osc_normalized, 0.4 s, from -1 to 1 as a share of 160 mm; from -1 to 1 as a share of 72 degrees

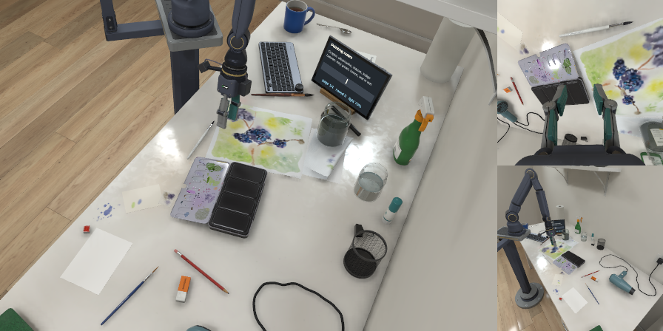R 403 35 889, 22 -14 -96, -64 72 -25, 45. Camera 1243 -224 1794, -58 23 -78, 28 96 7

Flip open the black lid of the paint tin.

[0.077, 0.142, -0.170, -0.074, -0.070, 0.080, 0.06]
